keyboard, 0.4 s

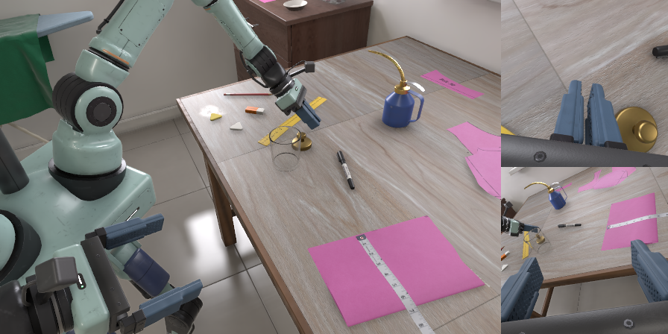R -133 363 271, 75 28 59, 53 27 -80, 94. L 128 556 843, 61 77 -19, -30 0 -96, 10. Camera 593, -6 64 77, 100 9 0

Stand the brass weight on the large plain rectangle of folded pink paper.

L> a7 r28 s16 e13 z31
